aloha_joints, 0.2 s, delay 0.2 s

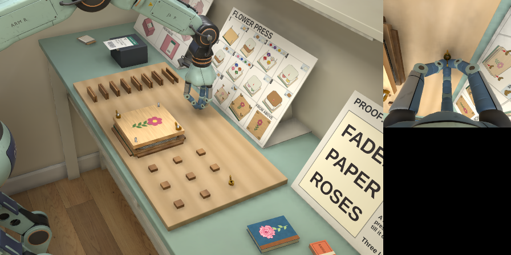R joints 0 56 60 1 57 8, 638 6 848, 0 1 -100, 99 -15 0, 0, tips 0 -8 146, 8 5 146, -6 3 146. Torso joints 283. Base. Camera 161 -1090 1632, 31 75 -59, 93 -36 3
[-0.004, 0.986, 1.043, 0.015, 0.986, 0.141, 0.00, 0.000, -0.008, 0.146, 0.008, 0.005, 0.146, -0.006, 0.003, 0.146, 0.283, 0.000, 0.000, 0.000]

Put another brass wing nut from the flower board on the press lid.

[-0.017, 0.864, 1.189, 0.001, 0.967, -0.419, 0.00, 0.000, -0.004, 0.145, 0.003, 0.001, 0.144, -0.004, 0.002, 0.145, 0.283, 0.000, 0.000, 0.000]
